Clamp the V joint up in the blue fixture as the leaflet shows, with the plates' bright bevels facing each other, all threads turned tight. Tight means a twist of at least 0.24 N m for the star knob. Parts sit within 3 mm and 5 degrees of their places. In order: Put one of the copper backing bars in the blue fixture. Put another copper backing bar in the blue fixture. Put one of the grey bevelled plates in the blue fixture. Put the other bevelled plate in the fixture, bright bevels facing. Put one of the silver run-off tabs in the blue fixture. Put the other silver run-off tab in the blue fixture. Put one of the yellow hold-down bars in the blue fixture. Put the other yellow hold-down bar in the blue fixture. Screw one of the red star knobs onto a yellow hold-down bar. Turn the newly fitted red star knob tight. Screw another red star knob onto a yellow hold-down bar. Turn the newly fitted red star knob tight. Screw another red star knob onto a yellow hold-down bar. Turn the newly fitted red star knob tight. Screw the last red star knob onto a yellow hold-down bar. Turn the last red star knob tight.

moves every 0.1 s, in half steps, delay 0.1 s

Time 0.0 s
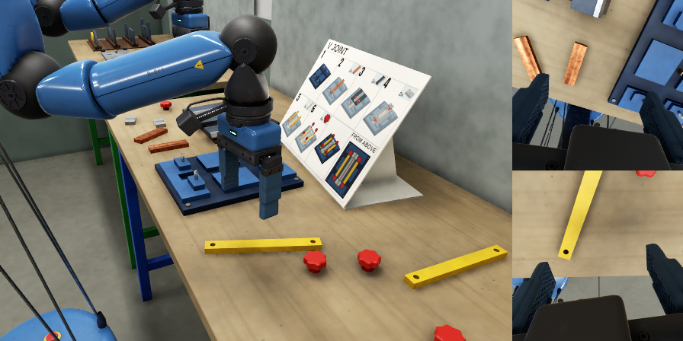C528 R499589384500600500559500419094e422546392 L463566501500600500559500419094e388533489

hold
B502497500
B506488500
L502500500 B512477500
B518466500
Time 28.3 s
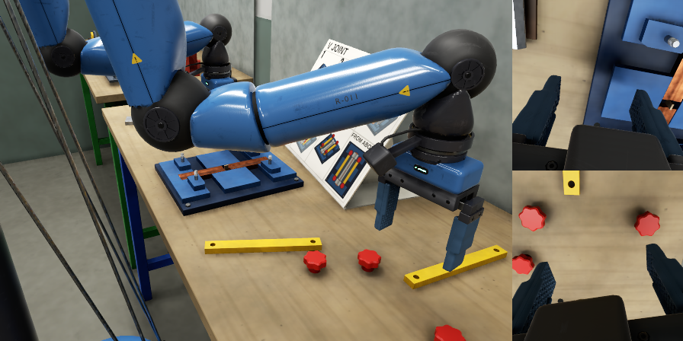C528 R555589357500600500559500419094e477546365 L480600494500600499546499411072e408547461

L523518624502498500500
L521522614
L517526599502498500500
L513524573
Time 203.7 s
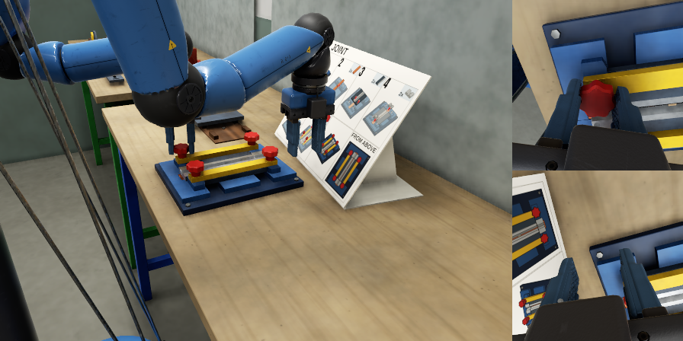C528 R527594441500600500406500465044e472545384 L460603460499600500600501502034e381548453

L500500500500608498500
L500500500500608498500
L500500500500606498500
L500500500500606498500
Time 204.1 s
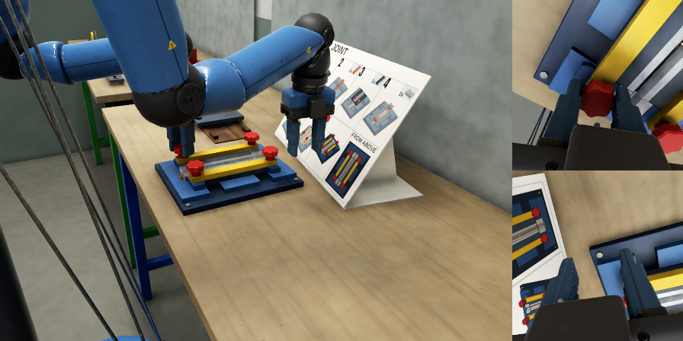C528 R527594441500600500406500465044e472545384 L460603460500600501562501421034e381547453

L500500500500606500500
L500500500500606500500
L500500500498608500500
L500500500498608500500
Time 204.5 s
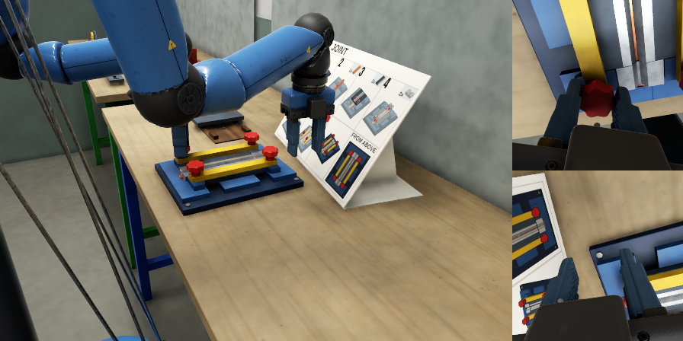C528 R527594441500600500406500465044e472545384 L460603460500600501485501401034e381547453

L500500500498606500500
L500500500498606500500
L500500500498608500500
L500500500500608500500
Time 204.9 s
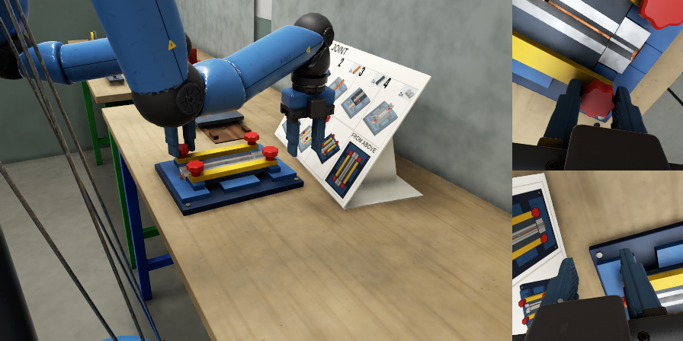C528 R527594441500600500406500465044e472545384 L460603460501600500417501444034e380547453

L500500500500606500500
L500500500500606502500
L500500500500608502500
L500500500500608502500
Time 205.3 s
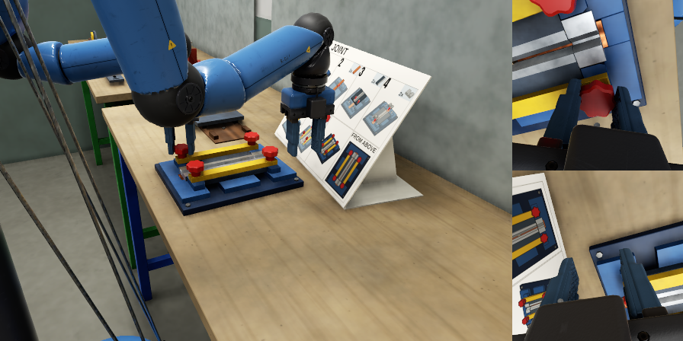C528 R527594441500600500406500465044e472545384 L460603460501600500403501523034e380547453

L500500500500606502500
L500500500500606502500
L500500500500600502510
L500500500500566500500
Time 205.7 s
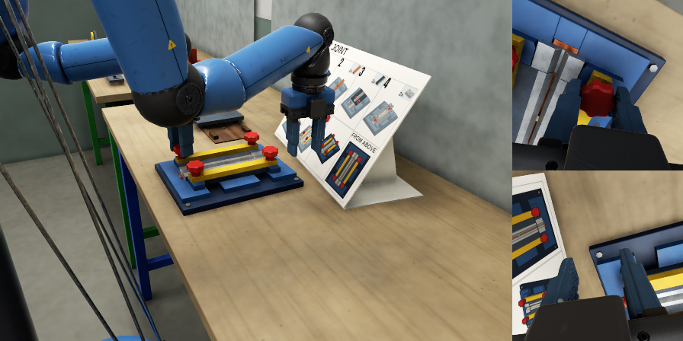C528 R527594441500600500406500465044e472545384 L460603460500600499442501581034e380547453

L500500500500528500500
hold
hold
hold
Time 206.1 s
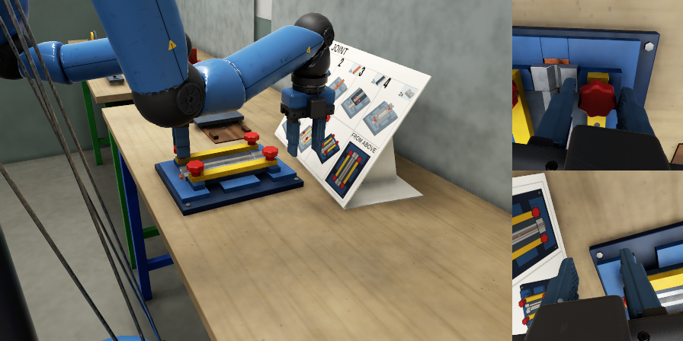C528 R527594441500600500406500465044e472545384 L460603460500600499469501595044e380547453

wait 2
L500498500500456500500
L500498500500410500500
L500500500500394502500
L500500500500392502500
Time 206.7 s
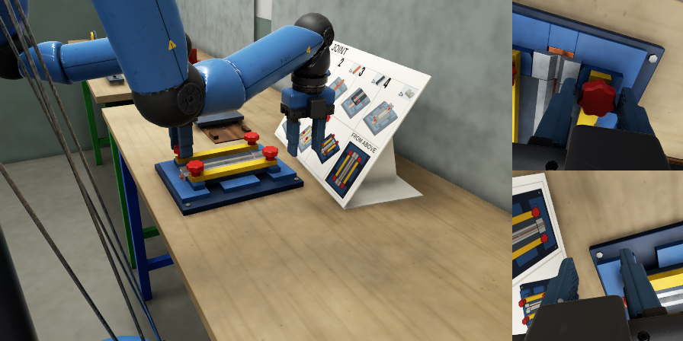C528 R527594441500600500406500465044e472545384 L460603460500600499439501579044e380547453

L500500500500392500500
L500500500500392500500
L500500500500392500500
L500498500500394500500
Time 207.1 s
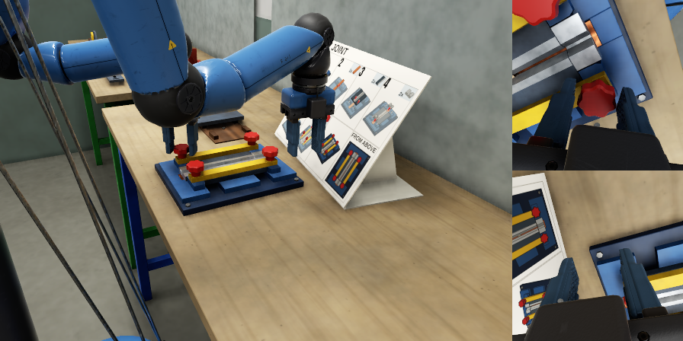C528 R527594441500600500406500465044e472545384 L460603460500600500400500498044e381547453

L500498500500394500500
L500500500500392500500
L500500500500392500500
L500500500500392500500
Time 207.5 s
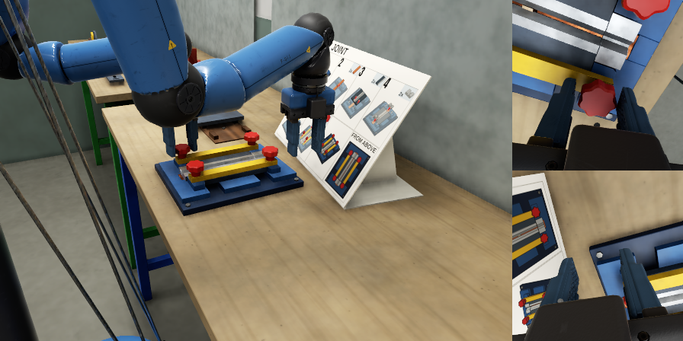C528 R527594441500600500406500465044e472545384 L460603460501600500434500425044e380547453

L500500500500392500500
L498500499500394500500
L498500499500394500500
L500500500500392500500
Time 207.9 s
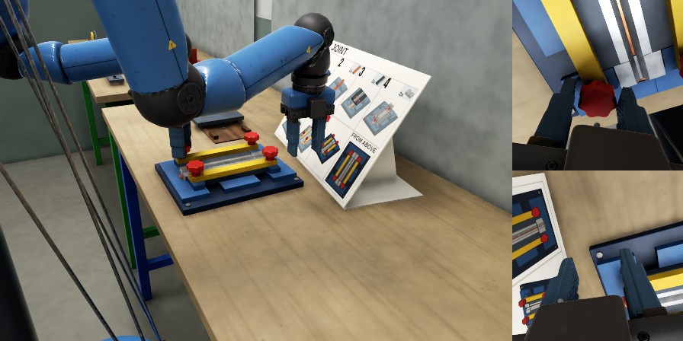C528 R527594441500600500406500465044e472545384 L460603460500600500500500400044e380547453

L500500500498392500500
L500498500498392500500
L500498500500392500500
L500500500500394500500
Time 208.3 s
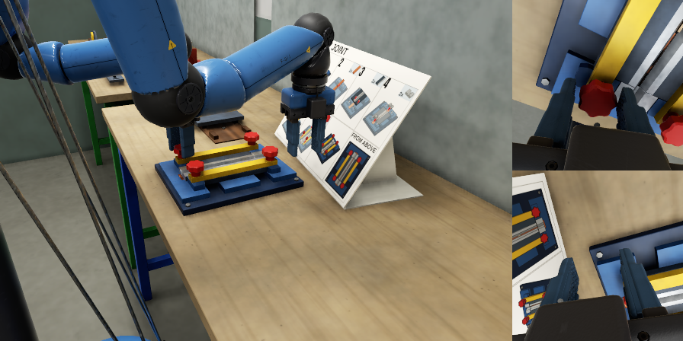C528 R527594441500600500406500465044e472545384 L460603460500600500574500432044e380547453

L500500500500394500500
L500500500500392500500
L500500500500392500500
L500500500500400500460
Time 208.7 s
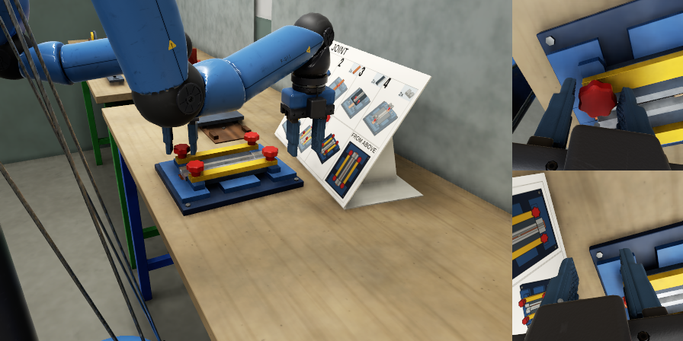C528 R527594441500600500406500465044e472545384 L460603460500600500600500508044e381547453

L500498500500434500460
L500498500500472500460
L500500500500492500460
hold
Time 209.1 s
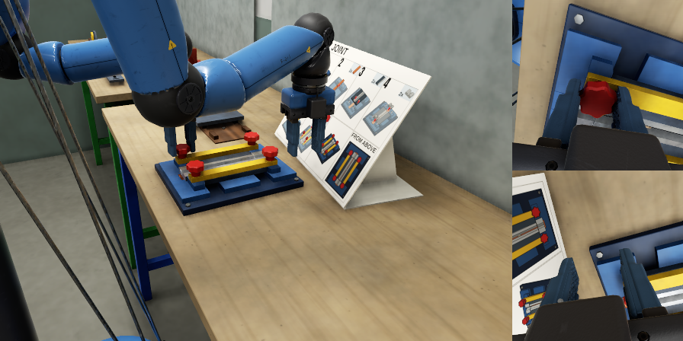C528 R527594441500600500406500465044e472545384 L460603460500600500583500556034e381547453

hold
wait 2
L500500500500546500500
L500500500500592500500
L500500500500606500500
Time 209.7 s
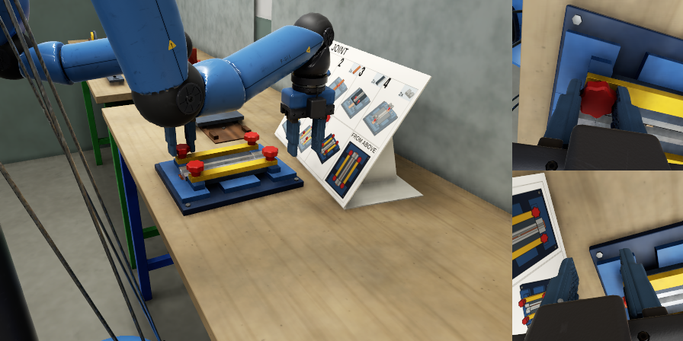C528 R527594441500600500406500465044e472545384 L460603460500600500594500535033e381547453

L500500500500608500500
L500500500500608500500
L500500500500606500500
L500500500500608500500
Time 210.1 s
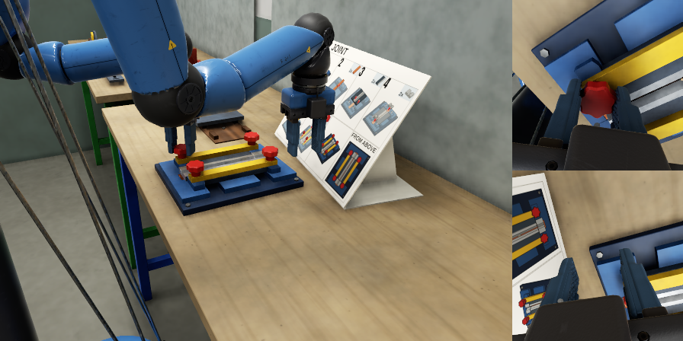C528 R527594441500600500406500465044e472545384 L460603460500600500593500464033e381547453

L500500500500608500500
L500500500500606500500
L500500500500608500500
L500500500500608500500
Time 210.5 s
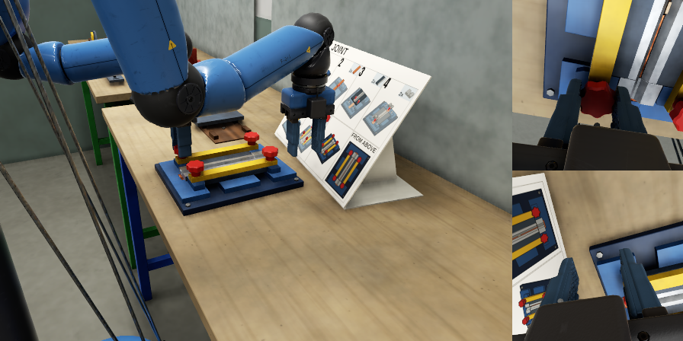C528 R527594441500600500406500465044e472545384 L460603460500600500527500404033e381547453

L500500500500606500500
L498500500500606500500
L498500500500608500500
L500500500500608500500
